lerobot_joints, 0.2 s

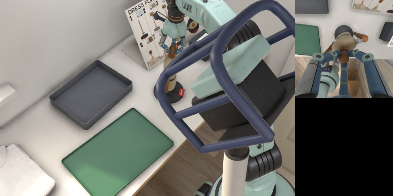R joints 24 15 84 4 72 92, 456 -195 267, 0 0 -100, -45 -89 0, 18, tips 0 -17 146, 15 9 146, -15 9 146. Torso joints 204. Base. Camera -140 618 1218, 41 -46 -78, -74 -68 1
{"j1.pos": 23.9, "j2.pos": 15.1, "j3.pos": 83.9, "j4.pos": 4.4, "j5.pos": 71.5, "j6.pos": 91.8, "grip.pos": 13, "thumb_x.pos": 0.0, "thumb_y.pos": -17.2, "thumb_z.pos": 145.6, "index_x.pos": 14.5, "index_y.pos": 8.7, "index_z.pos": 145.9, "middle_x.pos": -14.8, "middle_y.pos": 9.0, "middle_z.pos": 145.9, "t1.pos": 203.8, "forward.pos": 0.0, "left.pos": 0.0, "turn_left.pos": 0.0}

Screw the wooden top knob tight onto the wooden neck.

{"j1.pos": 23.7, "j2.pos": 14.8, "j3.pos": 84.3, "j4.pos": 4.1, "j5.pos": 71.0, "j6.pos": 118.7, "grip.pos": 2, "thumb_x.pos": 0.0, "thumb_y.pos": 1.2, "thumb_z.pos": 135.9, "index_x.pos": -10.8, "index_y.pos": -4.9, "index_z.pos": 129.0, "middle_x.pos": 8.7, "middle_y.pos": -6.5, "middle_z.pos": 129.8, "t1.pos": 203.8, "forward.pos": 0.0, "left.pos": 0.1, "turn_left.pos": 0.0}
